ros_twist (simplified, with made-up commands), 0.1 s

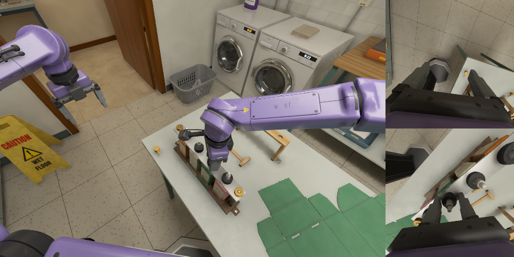R 392 -19 158, 0 0 -100, 97 24 0, 42. L 464 401 257, 0 1 -100, 79 -61 -1, 94. Base. Camera 125 10 650, 62 8 -78, 13 -99 0

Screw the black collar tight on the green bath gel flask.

right_twist: {linear: {x: 0.005, y: 0.002, z: 0.000}, angular: {x: 0.00, y: 0.00, z: 0.04}}
right_gripper: {position: 0.005}
left_twist: {linear: {x: 0.000, y: 0.000, z: 0.000}, angular: {x: 0.00, y: 0.00, z: 0.00}}
left_gripper: {position: 0.094}
cmd_vel: {linear: {x: 0.000, y: 0.000}, angular: {z: 0.00}}
